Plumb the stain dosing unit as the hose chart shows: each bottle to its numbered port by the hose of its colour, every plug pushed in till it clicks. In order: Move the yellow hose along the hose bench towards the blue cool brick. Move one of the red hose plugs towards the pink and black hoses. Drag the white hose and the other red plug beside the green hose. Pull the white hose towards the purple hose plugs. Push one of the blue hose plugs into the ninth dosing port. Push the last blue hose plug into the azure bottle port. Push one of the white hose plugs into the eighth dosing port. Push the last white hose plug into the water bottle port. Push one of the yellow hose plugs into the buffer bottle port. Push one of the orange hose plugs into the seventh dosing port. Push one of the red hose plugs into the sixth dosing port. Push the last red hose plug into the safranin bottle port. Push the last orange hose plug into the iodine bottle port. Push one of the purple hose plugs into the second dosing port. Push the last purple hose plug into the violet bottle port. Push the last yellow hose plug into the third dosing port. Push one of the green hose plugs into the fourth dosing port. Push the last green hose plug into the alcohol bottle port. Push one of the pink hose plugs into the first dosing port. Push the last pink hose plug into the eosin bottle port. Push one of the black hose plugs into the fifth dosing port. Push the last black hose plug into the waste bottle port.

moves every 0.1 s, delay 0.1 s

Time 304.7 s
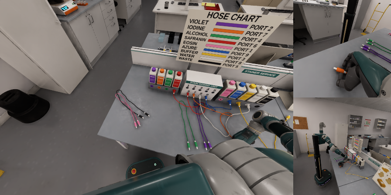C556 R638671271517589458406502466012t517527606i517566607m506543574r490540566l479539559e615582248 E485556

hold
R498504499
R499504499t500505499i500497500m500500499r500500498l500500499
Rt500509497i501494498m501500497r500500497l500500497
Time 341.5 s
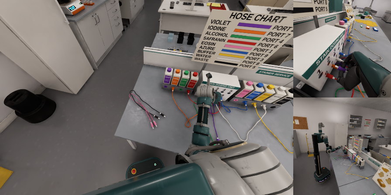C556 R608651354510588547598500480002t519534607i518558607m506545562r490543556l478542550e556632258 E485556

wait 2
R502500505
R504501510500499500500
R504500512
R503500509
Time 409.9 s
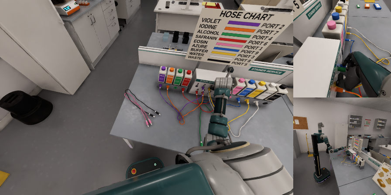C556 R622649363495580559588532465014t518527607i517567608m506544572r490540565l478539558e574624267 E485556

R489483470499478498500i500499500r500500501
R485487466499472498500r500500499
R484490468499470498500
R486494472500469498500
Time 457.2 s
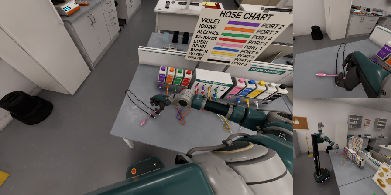C556 R509648327463589474443501582012t517528607i517566608m506543574r490540566l479539559e608586276 E485556

R481533490500486499500
R491520495501493499500
hold
hold
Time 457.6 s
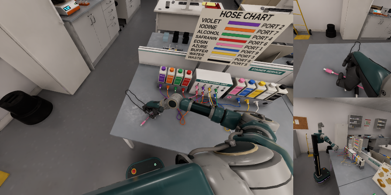C556 R501661323470589465426502568012t517528607i517566608m506543574r490540566l479539559e599597279 E485556

R499499498
hold
hold
hold
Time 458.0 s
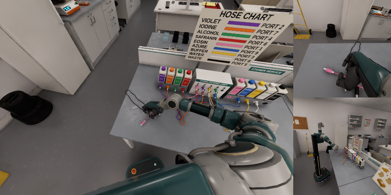C556 R501661323471589466426501568012t517528607i517566608m506543574r490540566l479539559e599597279 E485556

R492506489
R484513480499499500500
R481517476
R484517482500499500500
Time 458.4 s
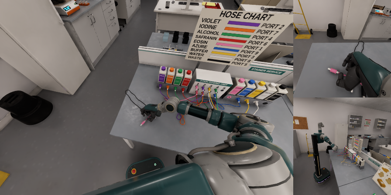C556 R497664318471589465426502567012t517528607i517566608m506543574r490540566l479539559e598599279 E485556

R490517487
R494516493
R497514497
R499512498
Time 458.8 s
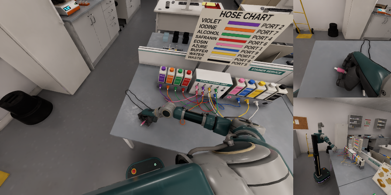C556 R493671314471589465425502566012t517528607i517566608m506543574r490540566l479539559e595604277 E485556

R500507499
hold
R500503498
hold
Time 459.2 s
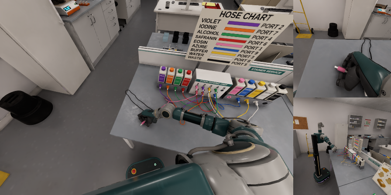C556 R493673314471589465425502567012t518528606i518566607m506543574r490540566l479539559e594605277 E485556

hold
Rt500504500i500496500
hold
hold
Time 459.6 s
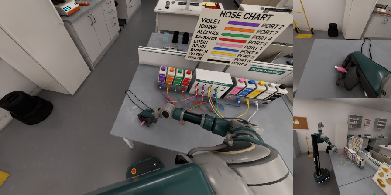C556 R493673314471589465425502567009t518529606i518564607m506543574r490540566l479539559e594605277 E485556

Rt499503500i500496501
Ri500496501
Ri500496501
Rt500502500i501496500
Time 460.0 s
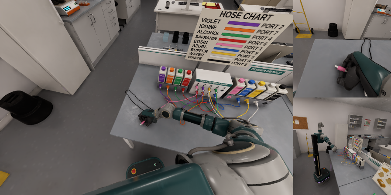C556 R493673314471589465425501567004t518533606i518560607m506543574r490540566l479539559e594605277 E485556

Rt500502499i500497499m500500499r500500499
Rt501509496i502491496m500500497r500500497l500500498
Rt502515492i503486492
R500499498t502516492i503485492m500500497r500500497l501500497
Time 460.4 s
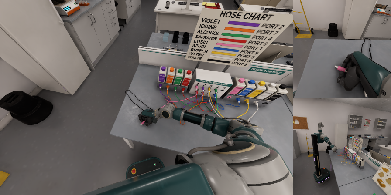C556 R494673314471589465425501567001t518534605i519558607m506544572r490540565l478540558e594605277 E485556

R500495498m500500497r500500497
R499487498m500500497r500500497l501501498
R499480499t501512494i502489494m500500497r500500497l501501498
R499474500t500507497i501493497m500500497r500500497l500500498
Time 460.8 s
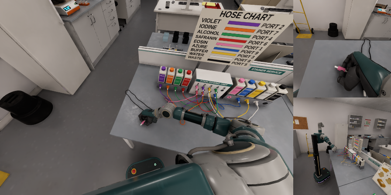C556 R493670313471589465425502567000t518535606i518557607m506544569r490540561l479540555e594605277 E485556

R500471499t500506497m500500497l500500498
R499476498m500500497r500501497l500500498
R499487499m500500497l500501498
hold
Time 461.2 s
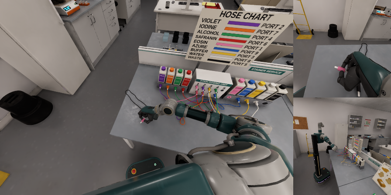C556 R494661313471589465425502567001t518534606i518558608m506544565r490540558l479540553e597601278 E485556

hold
Rm500501499r499501499l500501499
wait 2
R514495501501510499500t501507497r500502499
R529491504502521498500
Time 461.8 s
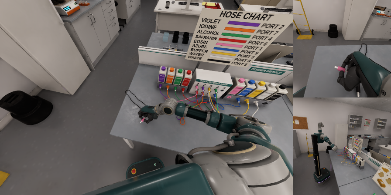C556 R493660314471589465425502567002t518534606i518558608m506545563r490542556l478542551e597601278 E485556

R540488504502528497500
R540488504502529496500t501509496i502492495
R540488506502530496500t501511495i502490494
R540488507502530496500t502512494i503489493
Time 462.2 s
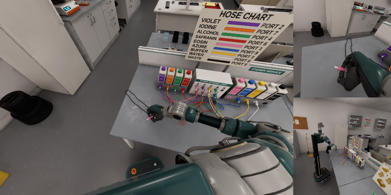C556 R507656316465591478452502588002t518534606i518558608m506545563r490543556l478542551e607594267 E485556

R541488506501531495500t502514493i502487493
R541488506501531495500t502516491i502485491e508494469
R541488506500531495500t503517491e505498471
R541488506500530495500i499485491e502500475
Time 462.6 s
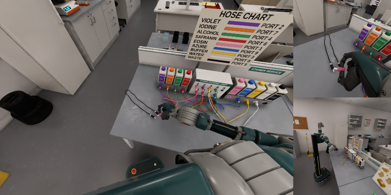C556 R524651320464593495493502600001t516535606i523557607m506545563r490543556l478542551e612590254 E485556

R541488507499530494500e500502480
R541489507498531494500e498505485
R541489507498531495500e497507489
R543489506498531495500e496508491
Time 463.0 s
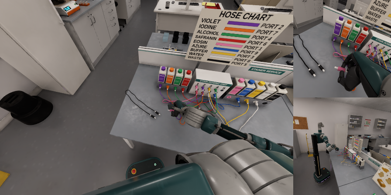C556 R541646323471595508534502594001t517535606i519557608m506545563r490543556l478542551e612591246 E485556

R546488507498531496500e497506492
R551488507498531498500e496504492
R556489508499530499500e498502489
R560490508500529500500e498502486
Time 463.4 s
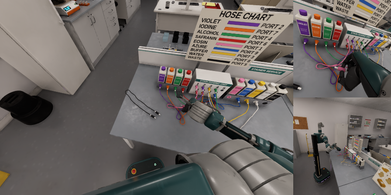C556 R560641327481597517570502571001t517535606i519557608m506545563r490543556l478542551e611593242 E485556

R562490508502526501500e496503484
R562491508503524501500e496504483
R562492508504522501500e496504485
R562492508505521501500e496505489
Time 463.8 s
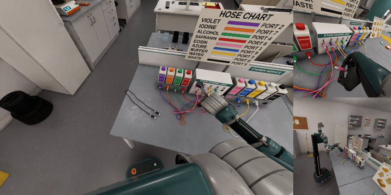C556 R585637331487596526591502541001t517535606i519557608m506545563r490543556l478542551e610594236 E485556

R563492508506520500500e496505493
R562493508506520500500e497505498
R562497508507520500500e497505503
R561503509507519499500e497506507
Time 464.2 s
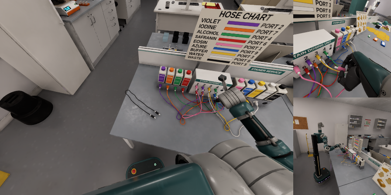C556 R611633335494593536599501513001t517535606i519557608m506545563r490543556l478542551e608595233 E485556

R559513508506518499500e497508511
R555523508505517499500e496509514
R544538506504514499500e493512515
R534549505503510498500e490515515
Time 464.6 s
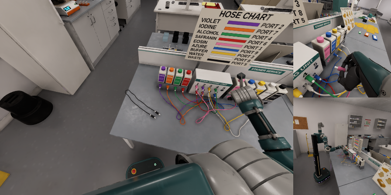C556 R636638338504590544599501488001t517535606i519557608m506545563r490543556l478542551e607598236 E485556

R524554506502507498500e489517517
R518550509502504499500e489516521
R511538513501502499500e490512524
R506527515
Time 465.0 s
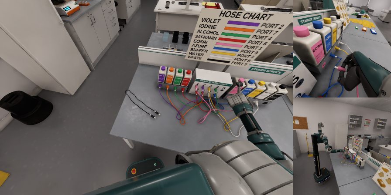C556 R648658341510588546597501477001t517535606i519557608m506545563r490543556l478542551e603604243 E485556

R501514511
R499505504
Rt502515492i503486491
R499499499t501510495i502490494m500501499
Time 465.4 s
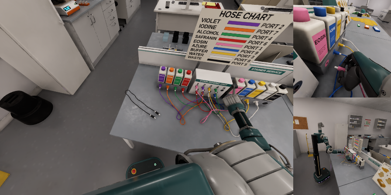C556 R650665345511588546597500476001t517535606i519557608m506545563r490543556l478542551e601607249 E485556

Rt501507497i502493496
hold
hold
Rt501508496m500500501
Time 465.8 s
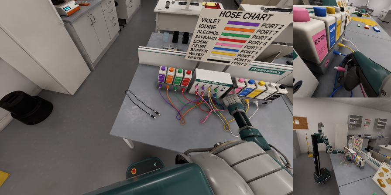C556 R650665346511588546597500476002t517534606i520557608m506546562r490543556l478542551e600607249 E485556

hold
hold
R501498504501503500500
R502498509501505500500
R503497512501505499500
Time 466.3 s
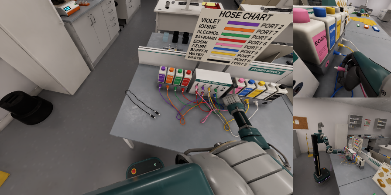C556 R651665347512588546596500474002t517534606i520557608m506546563r490543556l478542551e600607250 E485556

R502498511500504499500
R502498509
R501498507
R501498505
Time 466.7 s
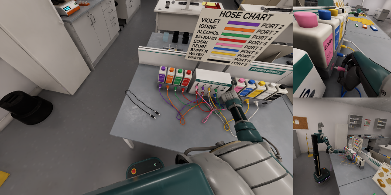C556 R652665351515588546595500469002t517534606i520557608m506546563r490543556l478542551e598608257 E485556

R501498505
R501499505
R500499504
hold
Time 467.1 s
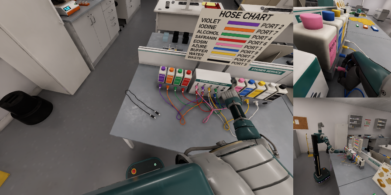C556 R653665354515588546595500469002t517535606i520558608m506546563r490543556l478542551e598608260 E485556

R499498501t502509496i501491495
Rt502511495i501489494
Rt502513494i501487493
Rt503514492i502486491
